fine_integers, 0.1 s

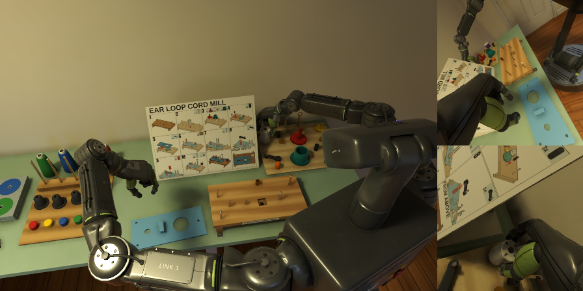R 656 -234 836, 0 0 -100, 91 41 0, 48, tips 15 15 125, 24 78 125, 7 78 125, -10 40 66, -22 39 60. L 489 339 977, -1 0 -100, 19 98 0, 15, tips 15 -26 124, 15 -68 126, 6 -44 74, -10 -40 66, -21 -39 59. Base. Camera -144 405 1770, 63 -32 -71, -48 -88 -3
65628,-23350,83551,-17092,-26330,-58,4827,1510,1492,12452,2361,7800,12550,651,7838,12534,-985,3989,6644,-2153,3899,6018,48869,33869,97671,-3018,-31161,13,1526,1457,-2556,12426,1505,-6782,12560,624,-4381,7401,-1000,-4024,6601,-2110,-3924,5936,0,0,0

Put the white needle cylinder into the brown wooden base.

65633,-23372,83437,-17104,-26335,-77,3997,1510,1902,12452,2361,7287,12550,651,7324,12534,-993,4003,6618,-2125,3940,5969,48855,33864,97675,-3008,-31178,-14,1520,1465,-2567,12427,1485,-6829,12564,612,-4378,7333,-1005,-4024,6608,-2157,-3924,5953,23,10,4
